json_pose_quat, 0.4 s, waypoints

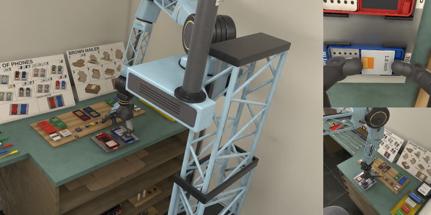R 548 -105 23, 4 -1 -100, 100 -3 4, 42, tips 0 -33 158, 30 118 162, 0 32 161, -30 122 160. Camera -554 894 1022, 57 -67 -49, -70 -70 13
{"arm": {"position": [0.548, -0.105, 0.023], "rotation": [0.017, 0.716, 0.697, 0.010], "gripper": 0.042, "thumb": [0.000, -0.033, 0.158], "index": [0.030, 0.118, 0.162], "middle": [0.000, 0.032, 0.161], "ring": [-0.030, 0.122, 0.160]}}

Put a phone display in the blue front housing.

{"arm": {"rotation": [0.012, 0.716, 0.698, 0.012], "thumb": [0.000, -0.034, 0.158], "middle": [0.000, 0.033, 0.161], "ring": [-0.030, 0.121, 0.160]}}
